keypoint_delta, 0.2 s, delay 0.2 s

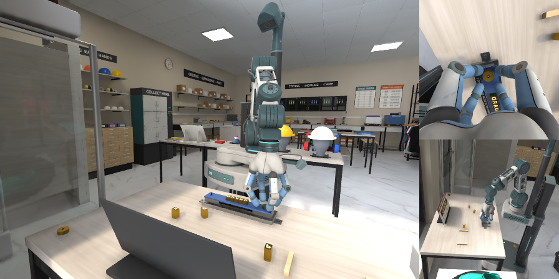R 178 264 587, 0 100 0, -100 0 -4, 41, tips 0 -30 158, 30 0 158, 0 30 157, -30 0 158. Base. Camera 324, 0 12 99, 100 -1 0

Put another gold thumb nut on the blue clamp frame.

R425478490499500512502500490t500500500i500500500m500500500r500500500 B500500500
